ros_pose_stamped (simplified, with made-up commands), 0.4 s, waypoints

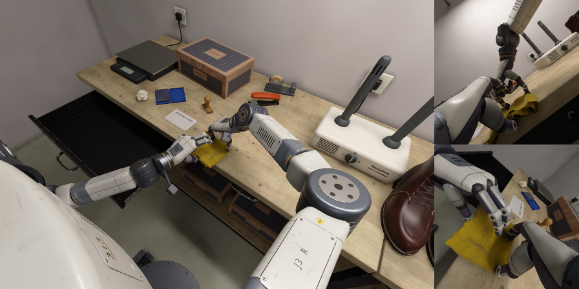R 580 96 915, 0 0 -100, 6 100 0, 68, tips 15 5 124, 21 88 126, 4 88 125, -9 33 67, -20 35 61. L 508 115 931, 75 -15 -64, -63 13 -77, 62, tips 15 -7 125, 23 -84 126, 7 -83 125, -10 -40 66, -22 -39 59. Base. Camera 166 -186 1510, 52 37 -77, 61 -79 3
right_pose: {position: {x: 0.5803, y: 0.0957, z: 0.9152}, orientation: {x: -0.032, y: -0.999, z: -0.001, w: 0.001}}
right_gripper: {position: 0.0678}
right_thumb: {thumb_x: 0.0154, thumb_y: 0.0052, thumb_z: 0.1245}
right_index: {index_x: 0.0212, index_y: 0.0882, index_z: 0.1256}
right_middle: {middle_x: 0.0045, middle_y: 0.0878, middle_z: 0.1250}
right_ring: {ring_x: -0.0093, ring_y: 0.0333, ring_z: 0.0675}
right_little: {little_x: -0.0199, little_y: 0.0345, little_z: 0.0605}
left_pose: {position: {x: 0.5075, y: 0.1147, z: 0.9309}, orientation: {x: -0.572, y: 0.703, z: -0.327, w: 0.268}}
left_gripper: {position: 0.0619}
left_thumb: {thumb_x: 0.0147, thumb_y: -0.0067, thumb_z: 0.1248}
left_index: {index_x: 0.0232, index_y: -0.0842, index_z: 0.1257}
left_middle: {middle_x: 0.0067, middle_y: -0.0831, middle_z: 0.1253}
left_ring: {ring_x: -0.0097, ring_y: -0.0402, ring_z: 0.0660}
left_little: {little_x: -0.0215, little_y: -0.0390, little_z: 0.0594}
base: {forward: 0.0000, left: 0.0000, turn_left: 0.000}

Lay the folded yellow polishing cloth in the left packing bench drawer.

right_pose: {position: {x: 0.5812, y: 0.0944, z: 0.9112}, orientation: {x: -0.033, y: -0.999, z: 0.002, w: 0.002}}
right_gripper: {position: 0.0674}
right_thumb: {thumb_x: 0.0149, thumb_y: 0.0050, thumb_z: 0.1245}
right_index: {index_x: 0.0211, index_y: 0.0880, index_z: 0.1257}
right_middle: {middle_x: 0.0043, middle_y: 0.0879, middle_z: 0.1253}
right_ring: {ring_x: -0.0097, ring_y: 0.0336, ring_z: 0.0667}
right_little: {little_x: -0.0193, little_y: 0.0347, little_z: 0.0602}
left_pose: {position: {x: 0.5036, y: 0.1155, z: 0.9277}, orientation: {x: -0.572, y: 0.703, z: -0.326, w: 0.267}}
left_gripper: {position: 0.0500}
left_thumb: {thumb_x: 0.0147, thumb_y: -0.0107, thumb_z: 0.1248}
left_index: {index_x: 0.0232, index_y: -0.0765, index_z: 0.1257}
left_middle: {middle_x: 0.0067, middle_y: -0.0747, middle_z: 0.1254}
left_ring: {ring_x: -0.0098, ring_y: -0.0402, ring_z: 0.0661}
left_little: {little_x: -0.0213, little_y: -0.0391, little_z: 0.0588}
base: {forward: 0.0000, left: 0.0002, turn_left: 0.000}
